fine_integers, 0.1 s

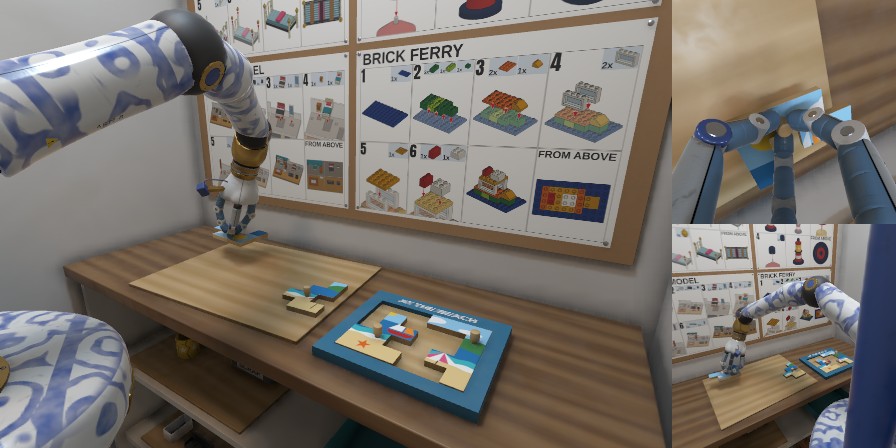R 432 502 87, -20 33 -92, 26 92 28, 9, tips 0 -12 146, 11 6 146, -11 6 146. Base. Camera 281 -382 350, 42 86 -28, 90 -44 -1
43250,50161,8717,-3318,-28431,-4587,859,0,-1245,14601,1058,562,14646,-1088,606,14641,0,0,0

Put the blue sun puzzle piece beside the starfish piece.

44146,48478,9653,-5206,-28407,-4670,0,0,-97,14036,-357,-306,13753,373,-236,13724,2,-5,0
